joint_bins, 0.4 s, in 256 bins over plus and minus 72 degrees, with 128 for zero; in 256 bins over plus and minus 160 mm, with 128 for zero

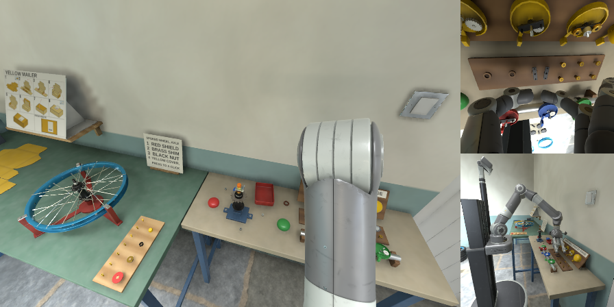R joints -25 30 -46 109 -3 60 55, 530 -155 74, -8 -17 -98, -11 -98 18, 12, tips 0 -19 158, 30 122 160, 0 16 160, -30 120 161. Torso joints 653. Base. Camera 24 175 734, 76 17 -62, 22 -98 0

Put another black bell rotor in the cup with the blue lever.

132 131 133 129 131 118 119 20 128 128 128 128 129 127 128 128 128 128 129 127 128 128 128 128
